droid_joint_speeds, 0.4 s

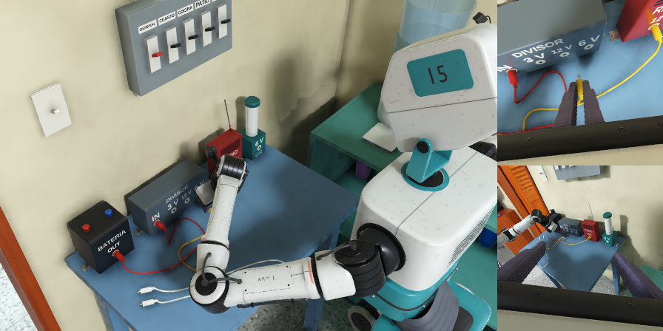R joints -19 71 83 119 -46 89 14, 301 -324 394, 58 71 -39, 60 -70 -39, 128. L joints 63 45 -56 107 -123 91 46, 556 219 65, 44 -4 -90, -8 -100 0, 11. Torso joints 275. Base. Camera -209 812 1111, 52 -52 -68, -69 -72 1

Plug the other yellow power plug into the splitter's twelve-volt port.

[0.00, 0.00, 0.00, 0.00, 0.00, 0.00, 0.00, 0.00, 0.03, -0.17, -0.06, -0.35, -0.21, -0.04, 0.16, 1.00, 0.000, 0.000, 0.000, 0.000]
